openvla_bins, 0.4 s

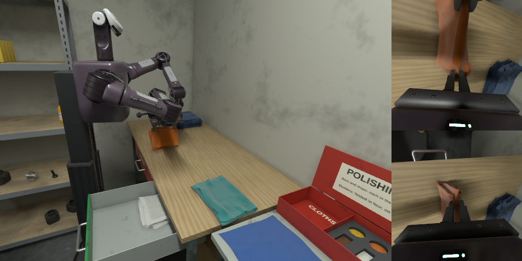R -274 -11 1358, -8 68 73, -40 -69 60, 12. L -151 -27 1411, -17 70 69, -36 -70 62, 8. Base. Camera 1441, 3 -94 -34

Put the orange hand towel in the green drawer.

129 128 129 128 128 128 16 128 128 129 128 128 128 11 117 114 128
